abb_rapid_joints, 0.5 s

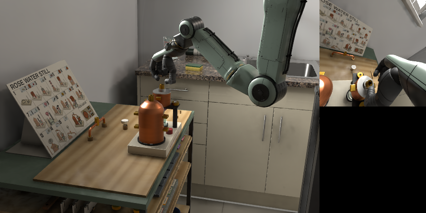R joints 25 -3 128 -7 -87 8, 486 -195 1086, 3 -3 -100, 82 -58 4, 22, tips 22 28 128, 23 84 131, 8 53 90, -13 49 80. Torso joints 838. Base. Camera 137 1228 1504, 23 -91 -33, -97 -25 1
MoveAbsJ [24.8,-2.8,128.3,-7.0,-86.9,8.2], vmax, fine, tool0;
g_MoveTo 21.5;
Set_thumb [22.0,27.9,128.4];
Set_index [22.5,84.4,130.8];
Set_middle [7.6,52.6,89.6];
Set_ring [-13.5,48.5,79.5];
Set_torso [837.6];
Set_base [0.0,0.0,0.0];

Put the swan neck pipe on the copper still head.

MoveAbsJ [24.8,-0.9,130.5,-7.0,-91.1,7.7], vmax, fine, tool0;
g_MoveTo 21.4;
Set_thumb [22.1,27.5,128.4];
Set_index [22.3,84.8,130.3];
Set_middle [7.5,52.6,89.0];
Set_ring [-13.5,48.7,79.0];
